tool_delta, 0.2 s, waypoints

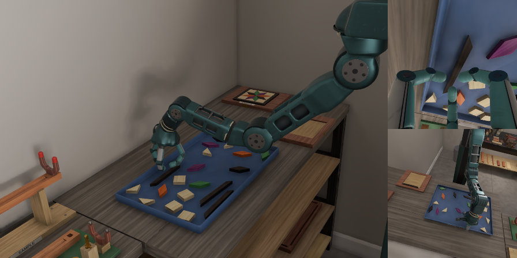R -137 754 1273, -9 99 -11, 71 -2 -70, 28, tips 0 -22 137, 19 11 136, -19 11 137. Base. Camera 791, -2 43 90, 100 5 0

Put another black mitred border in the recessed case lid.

R501506504501512485500t500500500i500500500m501500500 B500500500
